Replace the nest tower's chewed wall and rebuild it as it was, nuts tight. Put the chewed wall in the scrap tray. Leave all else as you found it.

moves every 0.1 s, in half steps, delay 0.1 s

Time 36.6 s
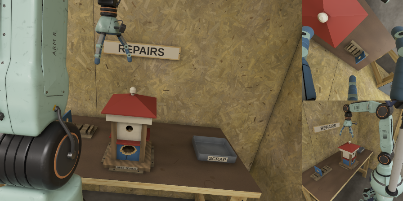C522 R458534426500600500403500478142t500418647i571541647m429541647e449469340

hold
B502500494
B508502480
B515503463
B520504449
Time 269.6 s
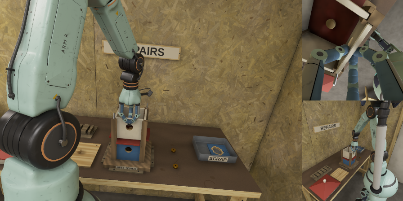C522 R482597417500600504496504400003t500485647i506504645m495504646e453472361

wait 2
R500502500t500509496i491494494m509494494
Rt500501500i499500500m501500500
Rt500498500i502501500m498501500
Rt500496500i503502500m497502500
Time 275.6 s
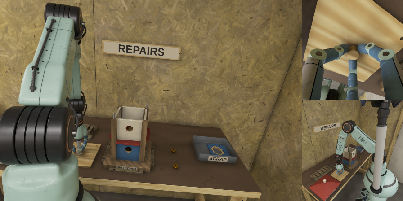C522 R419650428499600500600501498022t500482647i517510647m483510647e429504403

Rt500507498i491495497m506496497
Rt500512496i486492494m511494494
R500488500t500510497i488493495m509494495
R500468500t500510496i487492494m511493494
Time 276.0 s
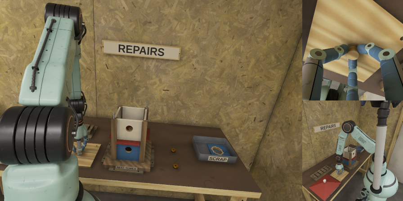C522 R419649428499600500600501498019t500484646i515510646m485509646e429503402

R500438500t500511495i485490492m514492492
R502406501501500498500m514493492
R504388500t500513494i484490491m516492491
R507380499t500515493i482489489m517491490
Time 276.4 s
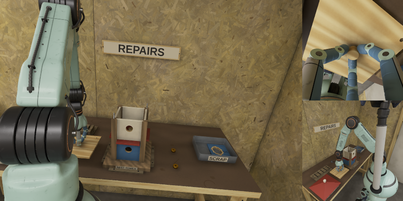C522 R420630428500600501600500497018t500484647i515509646m485508646e432489390

R513378502t500516492i480487488m519490489
R517378502
R523380503
R529382504
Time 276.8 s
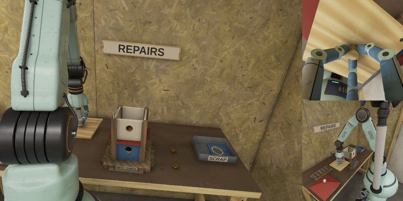C522 R424600428500600501600500497018t500484646i515509646m485508646e438476371

R538386504
R552390504
R566400507
R580414510
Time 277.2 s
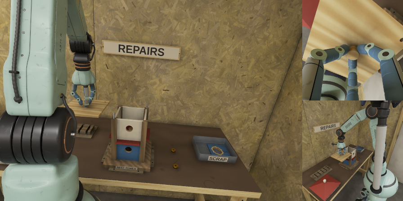C522 R435580429500600501600500497018t500484646i515509646m485508646e443470356

R597434512
R609458511
R615482512498502499500
R619504514
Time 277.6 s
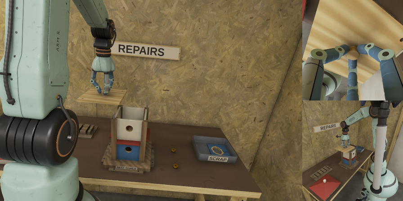C522 R458569431499600501600501497018t500484646i515509646m485508646e446469353

R616524515
R608542513
R581550508
R546548506
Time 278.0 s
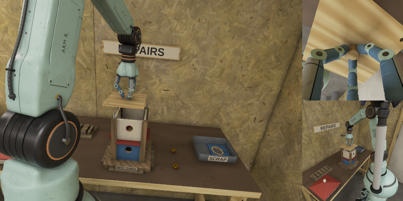C522 R480577434499600500600501497018t500484646i515509646m485508646e452472362

R519536503t500516491i480487487m518491489
hold
hold
R500500500
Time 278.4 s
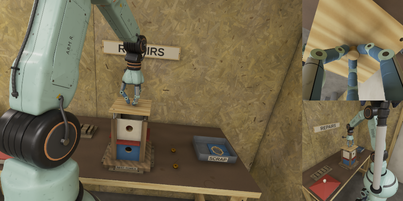C522 R482581434500600500600500497017t500485646i515509646m485509646e454474365

hold
hold
R500500500504496500500
R498502499506494501500
R498506499
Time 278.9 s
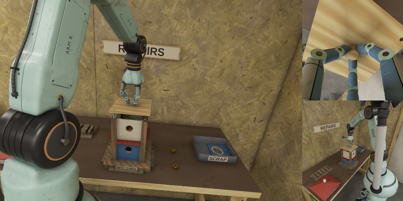C522 R482582434499600503600501499017t500485646i515509646m485509646e453473364

R500508500502500501500
R500510500
R500510500
R500510500i479487487m518492490
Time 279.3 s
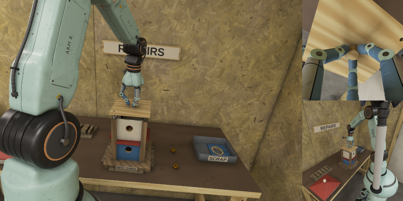C522 R482584434499600504600501499017t500485646i515509646m485509646e454474365

R500510500
hold
hold
hold
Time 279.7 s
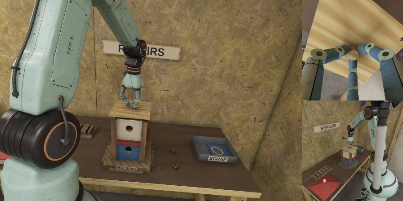C522 R482585434499600504600501499017t500485646i515510646m486509646e454474366

R500512500
R500522500
R500522500
R500516500
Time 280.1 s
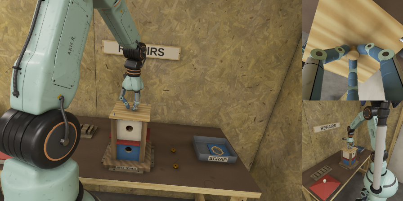C522 R482589434499600504600501499017t500485646i515510646m486509646e455475367

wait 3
R500502500t500508496i489493494m509496496
Rt500500501i499500500m501500500
Rt500498500i502501500m498501500
Rt500496500i503502500m497502500
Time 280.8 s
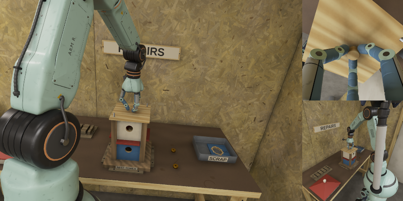C522 R482590434499600504600501499021t500483647i517511647m484510646e455475368

Rt500492500i506503500m493504500
Rt500492500i506503500
Ri504501500m496502500
hold
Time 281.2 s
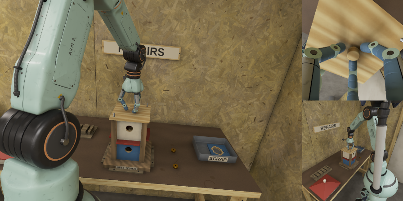C522 R482590434499600504600501499035t500475646i522513647m478513646e455475368

R500490500
R500472500
R513460496500494500500
R538462488500486500500
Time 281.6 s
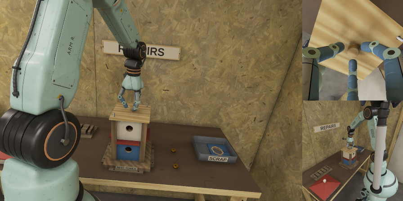C522 R483585434499600504600501501036t500474646i523513647m478513646e454474365

R565472479498470499500
R585482474499450497500
R596494471499436497500
R601504466499430497500
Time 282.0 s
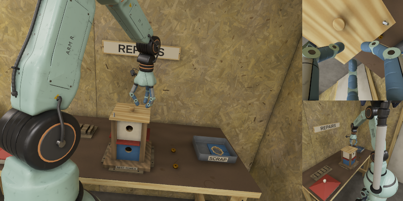C522 R500580429498600503594500535036t500474646i523513647m478513646e459474364

R601518466499428497500
R600532468500428496500
R592550471500428496500
R580566476499428497500
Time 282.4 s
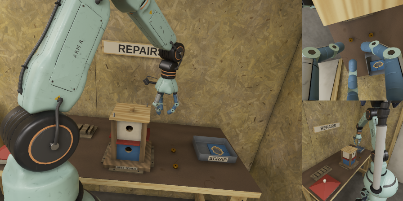C522 R522587422498600503562499578036t500474646i523513647m478513646e470479368

R569582479497428496500
R556592484497428496500
R542600488499426497500
R531604491501428498500
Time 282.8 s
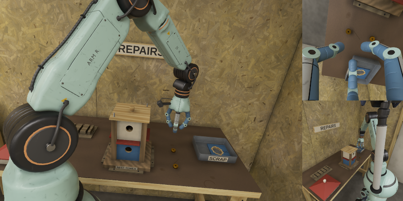C522 R535607418498600501511500599036t500474646i523513647m478513646e484489375

R524608492501428498500
R516608495499428497500
R511602497499434497500
R507594499501444498500
